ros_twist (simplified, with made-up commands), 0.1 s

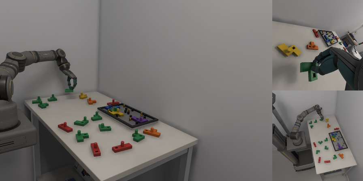R 498 298 88, -3 8 -100, 39 -92 -8, 7, tips 13 30 104, 20 49 105, 5 50 105. Base. Camera -58 -972 435, 64 73 -25, 76 -64 7

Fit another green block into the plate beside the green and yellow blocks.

twist: {linear: {x: 0.101, y: -0.250, z: 0.013}, angular: {x: -0.04, y: -0.03, z: 1.38}}
gripper: {position: 0.000}
thumb: {thumb_x: 0.000, thumb_y: 0.000, thumb_z: 0.000}
index: {index_x: 0.000, index_y: 0.000, index_z: 0.000}
middle: {middle_x: 0.000, middle_y: 0.000, middle_z: 0.000}
cmd_vel: {linear: {x: 0.000, y: 0.000}, angular: {z: 0.00}}
